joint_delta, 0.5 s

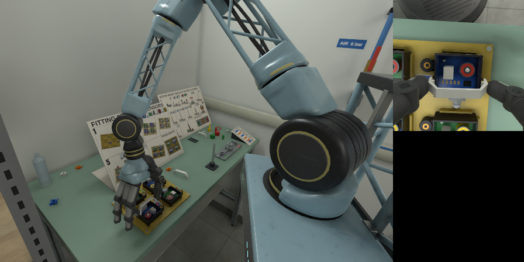R joints 44 45 32 129 -39 32 -44, 464 -99 63, -22 11 -97, 44 90 0, 68, tips 0 -47 175, 30 94 176, 0 44 176, -30 95 176. Torso joints 633. Base. Camera 250 362 584, 12 -89 -43, -98 -17 8

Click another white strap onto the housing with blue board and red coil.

R501501499500498496500486t500509499i500500499m500486498r500500500 B500500500
